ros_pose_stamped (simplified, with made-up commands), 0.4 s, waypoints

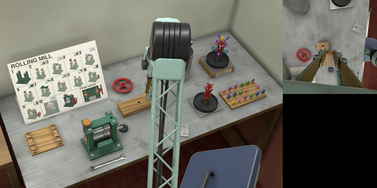R -313 -670 133, 7 -3 -100, 26 97 -1, 32. Base. Camera 411 469 1611, -34 -58 -74, -88 47 4
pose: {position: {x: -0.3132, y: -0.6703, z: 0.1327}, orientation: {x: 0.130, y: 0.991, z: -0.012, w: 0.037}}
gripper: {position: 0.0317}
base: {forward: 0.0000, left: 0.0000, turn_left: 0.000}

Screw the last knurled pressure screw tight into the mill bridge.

pose: {position: {x: -0.2252, y: -0.6435, z: 0.1794}, orientation: {x: -0.016, y: 0.976, z: 0.006, w: 0.218}}
gripper: {position: 0.0000}
base: {forward: 0.0002, left: 0.0000, turn_left: 0.000}
